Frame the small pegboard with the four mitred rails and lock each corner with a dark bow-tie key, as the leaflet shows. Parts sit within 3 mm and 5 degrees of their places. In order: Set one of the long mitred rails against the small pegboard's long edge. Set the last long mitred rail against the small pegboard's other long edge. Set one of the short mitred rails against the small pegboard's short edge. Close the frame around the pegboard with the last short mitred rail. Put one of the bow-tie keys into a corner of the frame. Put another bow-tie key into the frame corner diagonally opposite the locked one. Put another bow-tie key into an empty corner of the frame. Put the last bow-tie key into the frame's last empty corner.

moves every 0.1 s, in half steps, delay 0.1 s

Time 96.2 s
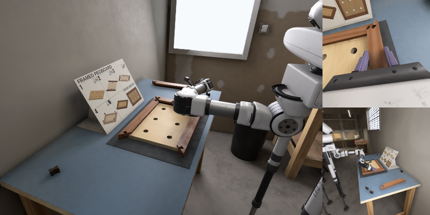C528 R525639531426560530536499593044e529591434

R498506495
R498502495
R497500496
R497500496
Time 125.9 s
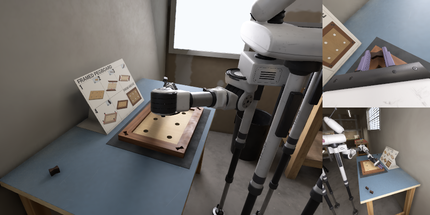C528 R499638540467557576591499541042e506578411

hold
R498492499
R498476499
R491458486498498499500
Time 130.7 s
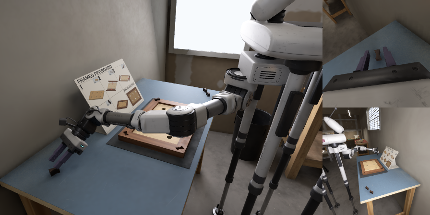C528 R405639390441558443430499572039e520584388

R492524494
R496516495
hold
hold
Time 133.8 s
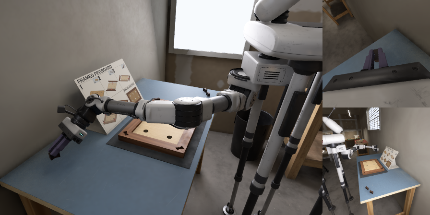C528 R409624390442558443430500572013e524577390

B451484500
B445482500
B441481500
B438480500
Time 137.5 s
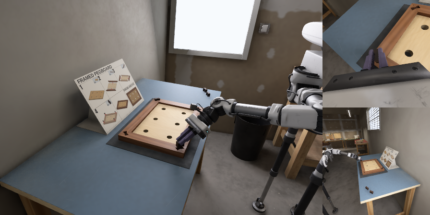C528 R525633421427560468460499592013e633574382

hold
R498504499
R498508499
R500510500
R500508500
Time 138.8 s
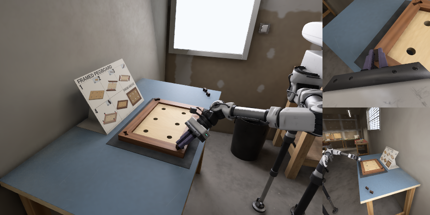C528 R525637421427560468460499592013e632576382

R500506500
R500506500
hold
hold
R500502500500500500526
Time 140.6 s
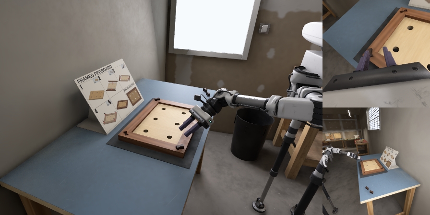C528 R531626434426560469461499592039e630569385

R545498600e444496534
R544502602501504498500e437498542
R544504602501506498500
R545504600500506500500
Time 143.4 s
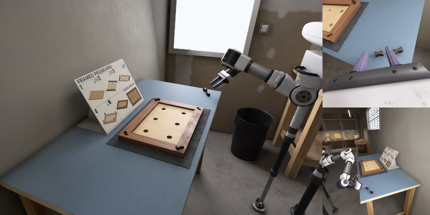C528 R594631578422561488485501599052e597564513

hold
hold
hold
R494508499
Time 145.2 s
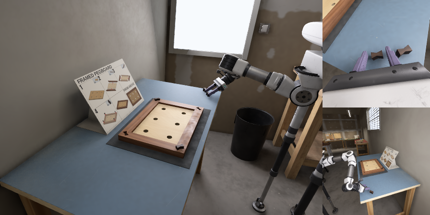C528 R588644577421561488485500599052e595571512

R500500500500500500460
R500500500500500500467
hold
R500492500
R500480500
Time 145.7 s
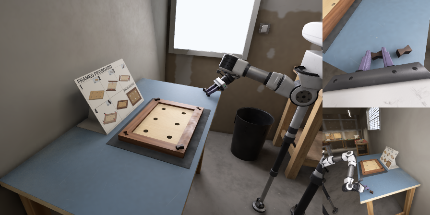C528 R588644577421561488485500599031e595571512

R499460497
R497440489
R488430471500496500500
R477432449500494500500
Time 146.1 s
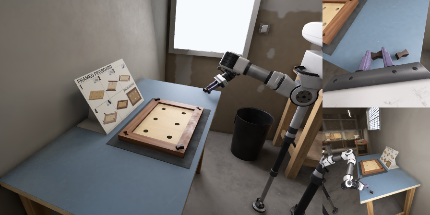C528 R588636576421561488485500599031e594566510

R467450429500492500500
R461474414500490500500
R459492406498488499500
R458500403498486499500
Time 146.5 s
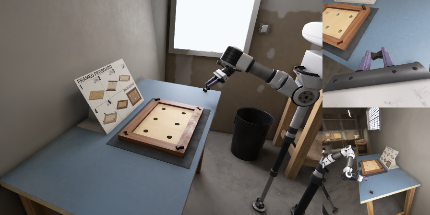C528 R582625564422561485481499598031e590557495

R458504403500484500500
R460504404499484502500
R460504404499486502500
R458504403500488500500
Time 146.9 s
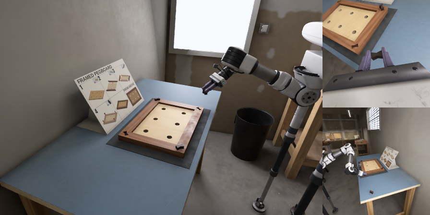C528 R573625541424561476470500595031e586554478

R461506407500488500500
R463510415500490500500e506486429
R468516427500492500500
R475522444
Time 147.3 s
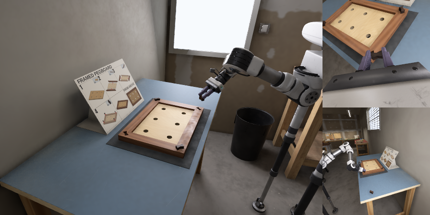C528 R564627521426561470462499592031e586552460

R485526465498498499500
R493526483
R498518495
hold
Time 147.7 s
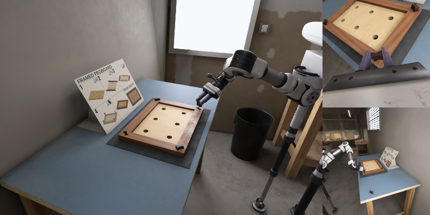C528 R561632512427561468460500592031e586553454

R500502500
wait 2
R500502500
R500506500
R500510500
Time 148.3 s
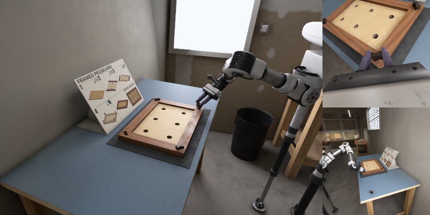C528 R561633512427561468460500592031e586554454

R500510500
R500508500
R500506500
R500506500
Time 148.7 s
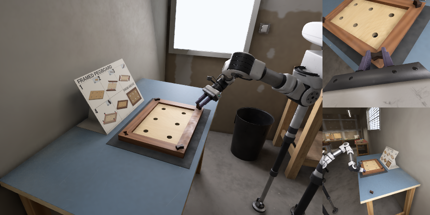C528 R561635512427561468460500592031e585555455

R500506500
R500506500
R500508500
R500508500
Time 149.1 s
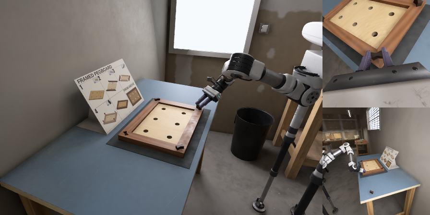C528 R561636512427561468460500592031e585556455

R500508500
R500508500
R500506500
R500504500
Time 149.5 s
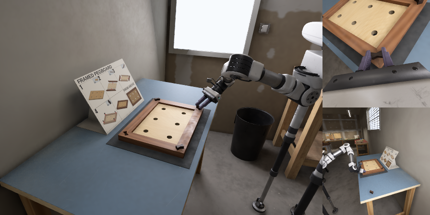C528 R561638512427561468460500592031e585557455

hold
hold
R500502500500500500521
hold
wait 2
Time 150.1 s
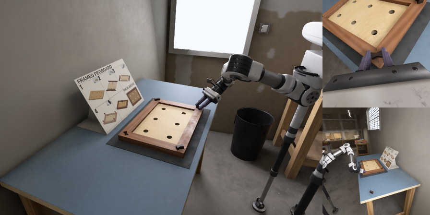C528 R561638512427561468460500592031e584557456

hold
hold
R500492500
R499478502
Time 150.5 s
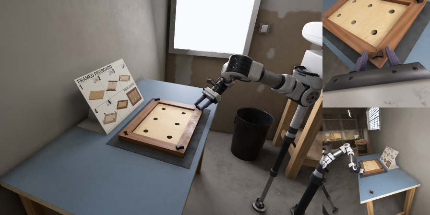C528 R561639512427561468460500592052e584558456

R503460511
R510446528
R520448551
R530462577
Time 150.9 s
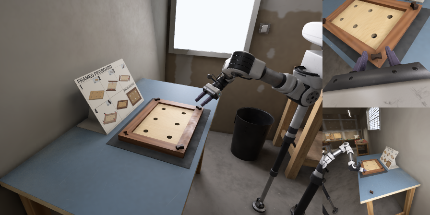C528 R561631515427561468460500592052e586553456

R536478591500502500500
R538492596
R537500598
R538506599500502500500
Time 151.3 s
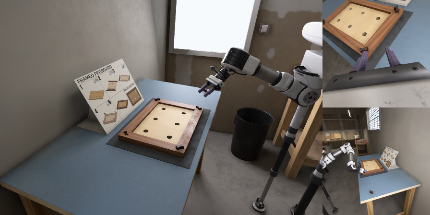C528 R568625533427561469461500592052e586554473

R538506599
R539504597502504501500
R538504596
R538506596499502502500e543504595
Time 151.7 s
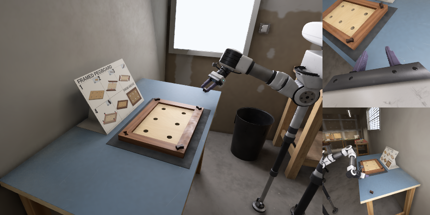C528 R577626555426560470462500592052e589560494

R538506596499502502500e555492594
R538502599502504501500
R538504596
R534508590500502500500
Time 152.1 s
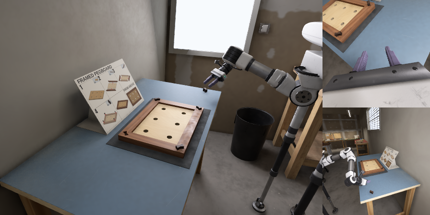C528 R585627576425560470463500593052e599561514

R531510579e558510566
R525512565e554504556
R518510548
R510518528
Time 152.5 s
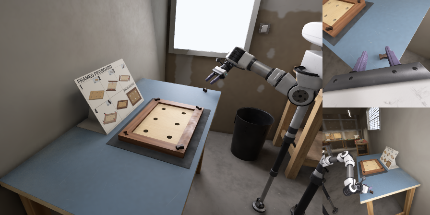C528 R591629593425559470464501593052e611565529

R503514511
R501506503
hold
hold
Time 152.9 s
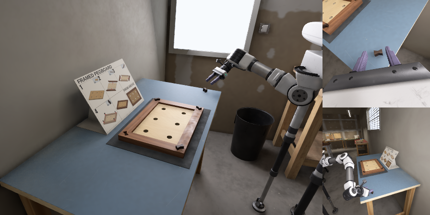C528 R593632597425559471464500593052e613568532

hold
R492508498
R487518495
R480532492
R475540491
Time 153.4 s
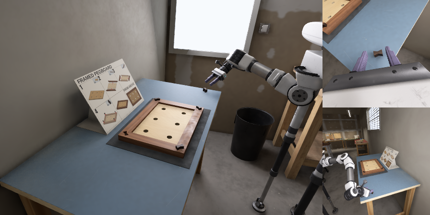C528 R591635596425559471464500593052e613569532

R477540492
R485534494500502500500
R490524497
R495516497
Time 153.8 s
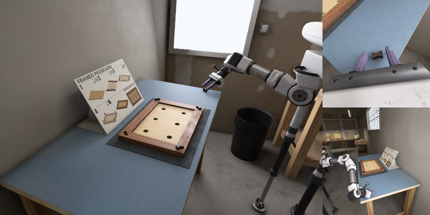C528 R587642595425559471464500593052e610573531

R498508499
hold
R500500500
hold
R500500500500500500460
R500500500500500500460
R500500500500500500460
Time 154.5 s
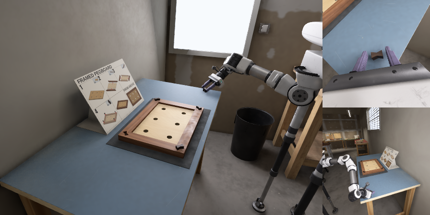C528 R586644595425559471465500594052e610574531

hold
R500500500500500500460
R500500500500500500490
R500496500500500500490
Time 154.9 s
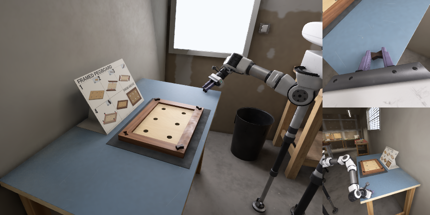C528 R586644595425559471465500594031e610574531

R500484500500500500490
R496466498
R489444487
R478430473
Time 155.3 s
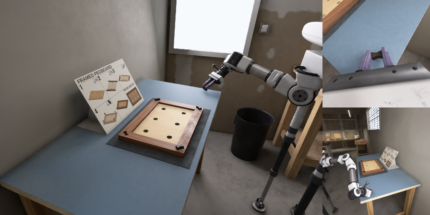C528 R586639594425559472465500594031e610572530

R463434454
R448448436500498500500
R435468425
R433482422
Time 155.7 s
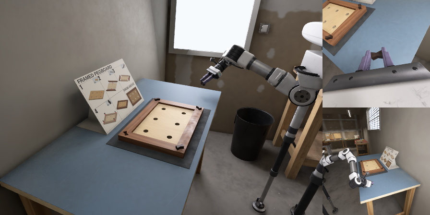C528 R576626583425560472464500593031e603561520

R432492419
R433496417
R433502417e465488421
R432502419500498500500e464502418
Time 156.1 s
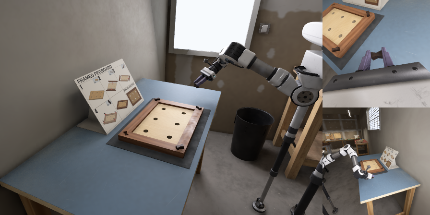C528 R562625565425560471464500593031e595554503

R432502419e470500419
R430502418e472506415
R432500419e473514414
R432502419500498500500e480512417
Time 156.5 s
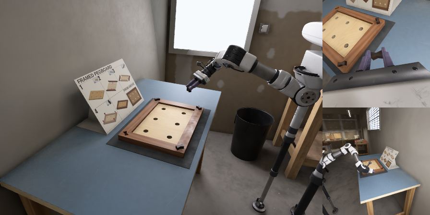C528 R547625548425560471464500593031e588554484

R432502419e482520414
R433502417e487518417
R431502416e495510423
R432502419499498502500e496522421
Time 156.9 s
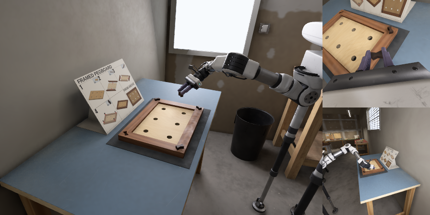C528 R532625530426560470463500593031e584558466

R432502419e499524425
R430502418
R432500419
R434500420500498500500
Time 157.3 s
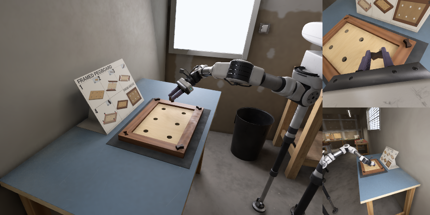C528 R519626514426560470462500592031e584561450

R432502419
R432502419
R433500417
R433500417
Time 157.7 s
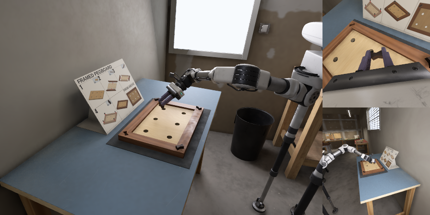C528 R503626494426560469461500592031e586562439

R432502419e510506469
R432502419500498500500
R432500419
R433502417
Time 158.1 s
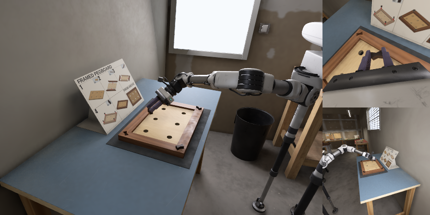C528 R488627477427560468460500592031e588564432

R432502419
R434504420
R434506423
R439510427
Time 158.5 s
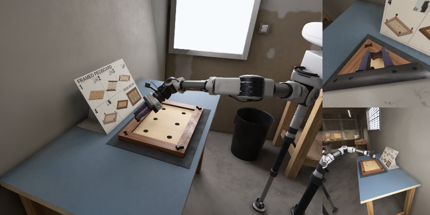C528 R473627459427560468460500592031e588569428

R450516440
R461522455
R476524472
R489524487
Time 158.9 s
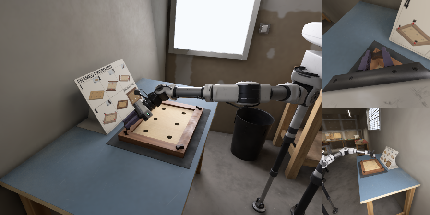C528 R463632446427560468460500592031e587576429

R496514495
hold
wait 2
R499502502
R499506502
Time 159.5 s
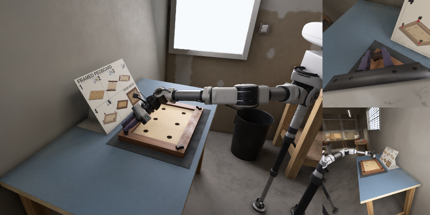C528 R462634445426560468460500592031e586578429

R500508500e495498506
R500508500
R500506500
R500508500
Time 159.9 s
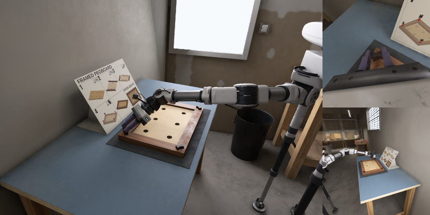C528 R462635445426560468460500592031e586578430

R500506500
R500506500
R500506500
R500508500
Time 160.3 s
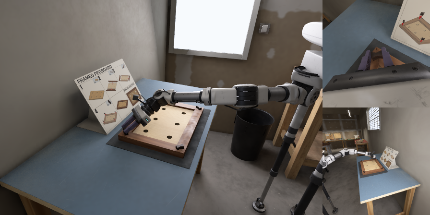C528 R462637445426560468460500592031e586579430

R500510500
R500514500
R500508500
R500506500
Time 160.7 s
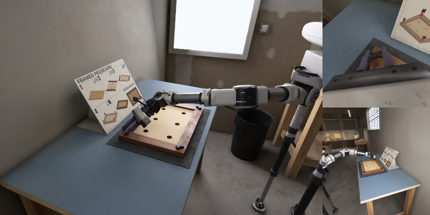C528 R462639445426560468460500592031e586580430

R500506500
hold
hold
R500502500500498500521
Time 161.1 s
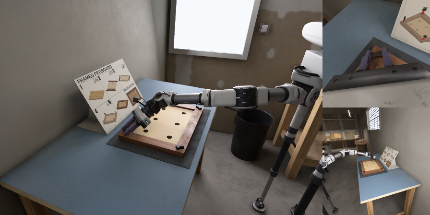C528 R462639445426560468460500592031e586580430

hold
hold
hold
hold
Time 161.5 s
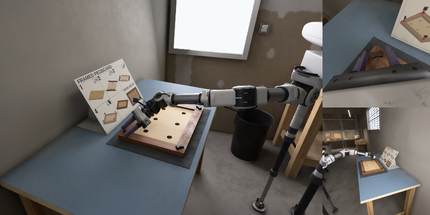C528 R462640446427560468459500591052e585581430

hold
R500492500
R500480500
R503460499
R504436500
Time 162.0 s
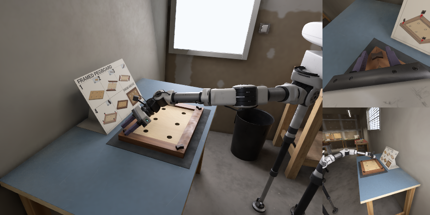C528 R462637446427560468459500591052e586580430

R517420507500500500540
R535414516500500500540
R555420524500500500540
R572434531501500498540
